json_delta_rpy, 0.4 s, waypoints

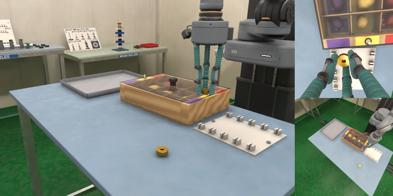R 471 90 114, 1 1 -100, -75 -66 -2, 28. Base. Camera 1074 562 336, -59 -74 -32, -78 63 0

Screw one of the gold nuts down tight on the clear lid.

{"arm": {"position": {"x": -55.4, "y": -32.0, "z": 7.4}, "rotation": {"roll": -0.6, "pitch": 0.7, "yaw": 19.7}, "grip": 0.00}, "base": {"forward": 0.0, "left": -0.3, "turn_left": 0.0}}
